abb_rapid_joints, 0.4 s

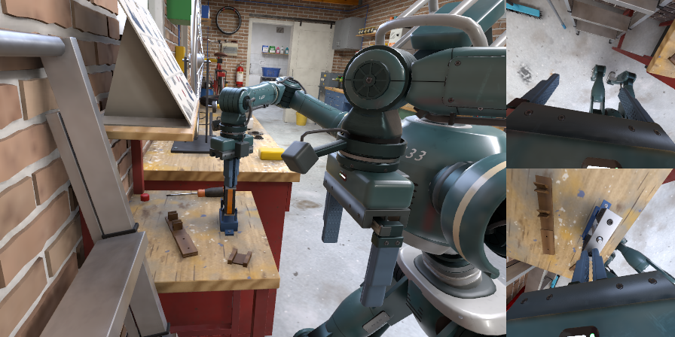R joints 119 49 -108 109 -71 88 -74, 426 -209 143, 0 0 -100, -76 -65 0, 8. L joints -11 126 35 123 -50 86 -134, 320 266 227, 0 0 -100, 0 -100 0, 110. Torso joints 301. Base. Camera 491 575 444, -15 -94 -32, -99 13 6
T_ROB_R: MoveAbsJ [118.8,48.7,-108.5,108.6,-71.1,87.6,-74.0], vmax, fine, tool0;
T_ROB_R: g_MoveTo 7.8;
T_ROB_L: MoveAbsJ [-11.0,125.9,35.0,123.0,-49.6,86.4,-133.5], vmax, fine, tool0;
T_ROB_L: g_MoveTo 110.0;
Set_torso [301.1];
Set_base [0.0,0.0,0.0];

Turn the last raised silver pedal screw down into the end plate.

T_ROB_R: MoveAbsJ [122.8,47.7,-113.7,108.7,-69.1,84.7,-19.5], vmax, fine, tool0;
T_ROB_R: g_MoveTo 0.0;
T_ROB_L: MoveAbsJ [-11.1,125.9,35.0,123.2,-49.8,86.3,-133.5], vmax, fine, tool0;
Set_torso [302.4];
Set_base [-0.1,-0.1,0.0];
